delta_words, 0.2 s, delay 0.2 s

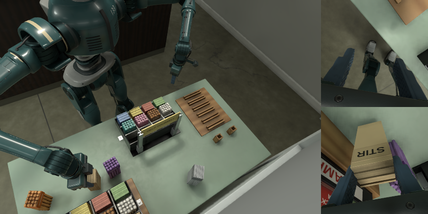R -187 806 188, 23 97 4, -18 0 98, 52. L 171 837 749, 0 100 1, -39 1 -92, 60. Base. Camera 957, 9 83 54, 99 -10 0

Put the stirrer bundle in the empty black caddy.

R up 14 tipaway 0 close 5 L right 0 B500500500
